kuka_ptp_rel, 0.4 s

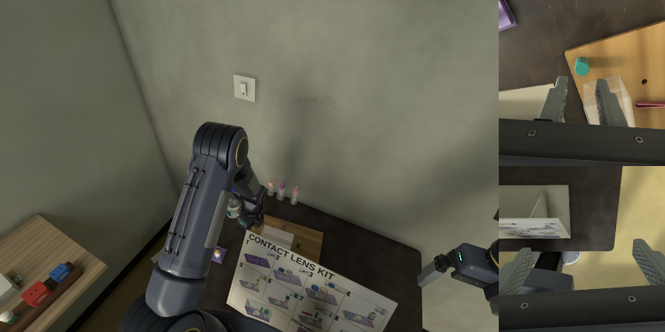R joints -26 -4 -23 113 -23 73 9, 338 -277 1120, 0 0 -100, 0 -100 0, 110. L joints -9 57 -20 99 -8 26 76, 475 210 807, -1 0 -100, 94 -33 0, 31. Torso joints 571. Base. Camera 49 33 1590, 66 29 -69, 40 -91 0

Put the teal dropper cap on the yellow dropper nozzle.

L: PTP_REL {A1 1.27, A2 4.41, A3 -0.12, A4 -2.07, A5 1.54, A6 -2.22, A7 1.55}
